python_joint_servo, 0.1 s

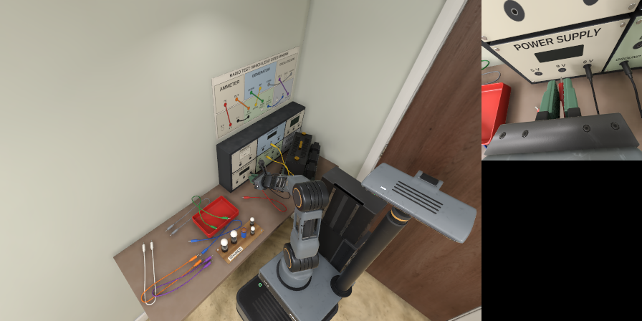R joints 116 5 132 -66 -31 -136, -58 -449 103, 11 -87 -49, -99 -13 1, 11. Torso joints 365. Base. Camera 522 194 1039, -45 -58 -68, -80 60 1
arm.servo_j([2.021, 0.087, 2.312, -1.147, -0.546, -2.374])
arm.gripper.move(0.011)
torso.move(0.365)
base.move(0.000, 0.000, 0.000)

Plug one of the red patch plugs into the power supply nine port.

arm.servo_j([1.992, 0.183, 2.267, -1.072, -0.529, -2.433])
arm.gripper.move(0.000)
